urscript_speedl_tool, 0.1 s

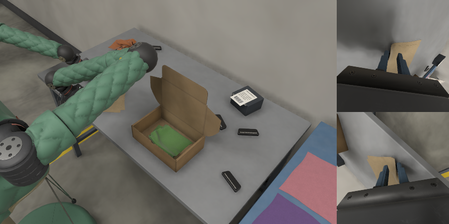R -402 1020 1040, 60 80 1, -80 60 -1, 24. L -407 1020 1258, 60 80 1, 80 -60 1, 24. Base. Camera 1052, 0 72 70, 100 -1 0

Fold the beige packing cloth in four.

speedl(in_tool([0.000, -0.015, -0.124, -0.40, -0.08, -0.06]), a=5) # right
rq_move(190) # right
speedl(in_tool([-0.005, 0.013, -0.128, 0.40, 0.03, 0.00]), a=5) # left
rq_move(191) # left
set_base([0.000, 0.000, 0.00])
